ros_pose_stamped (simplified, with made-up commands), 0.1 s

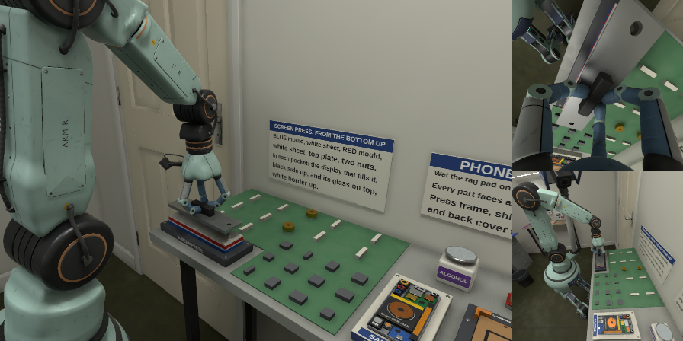R 221 200 68, 3 2 -100, 84 54 3, 15, tips 0 -20 132, 9 9 129, -9 9 129. Base. Camera 147 -530 422, 25 91 -33, 96 -27 0
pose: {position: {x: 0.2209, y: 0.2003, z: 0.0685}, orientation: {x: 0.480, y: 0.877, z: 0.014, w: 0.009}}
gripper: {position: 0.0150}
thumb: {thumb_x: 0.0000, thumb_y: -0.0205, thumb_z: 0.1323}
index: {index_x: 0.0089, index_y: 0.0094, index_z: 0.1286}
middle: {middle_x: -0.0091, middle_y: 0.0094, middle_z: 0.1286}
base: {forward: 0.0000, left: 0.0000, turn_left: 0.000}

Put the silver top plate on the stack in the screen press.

pose: {position: {x: 0.2210, y: 0.2005, z: 0.0645}, orientation: {x: 0.480, y: 0.877, z: 0.014, w: 0.009}}
gripper: {position: 0.0003}
thumb: {thumb_x: 0.0000, thumb_y: -0.0110, thumb_z: 0.1265}
index: {index_x: 0.0059, index_y: 0.0034, index_z: 0.1254}
middle: {middle_x: -0.0061, middle_y: 0.0034, middle_z: 0.1253}
